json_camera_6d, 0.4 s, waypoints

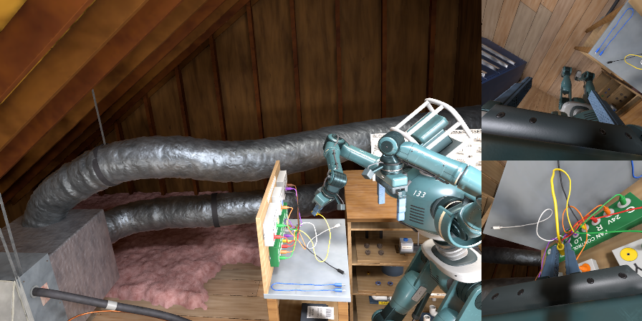R 327 223 1762, -29 70 65, -71 30 -64, 12. L 461 146 1248, 11 94 32, -14 -31 94, 110. Base. Camera 1038, -11 -94 -32
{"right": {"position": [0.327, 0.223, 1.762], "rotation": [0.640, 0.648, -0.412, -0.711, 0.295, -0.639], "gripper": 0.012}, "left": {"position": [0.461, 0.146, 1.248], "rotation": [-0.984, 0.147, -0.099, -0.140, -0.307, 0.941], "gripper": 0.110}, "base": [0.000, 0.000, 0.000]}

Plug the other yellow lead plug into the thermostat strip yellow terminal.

{"right": {"position": [0.232, 0.240, 1.708], "rotation": [0.831, 0.543, -0.123, -0.344, 0.328, -0.880], "gripper": 0.000}, "left": {"position": [0.461, 0.146, 1.248], "rotation": [-0.984, 0.148, -0.099, -0.140, -0.307, 0.941], "gripper": 0.110}, "base": [0.000, 0.000, 0.000]}
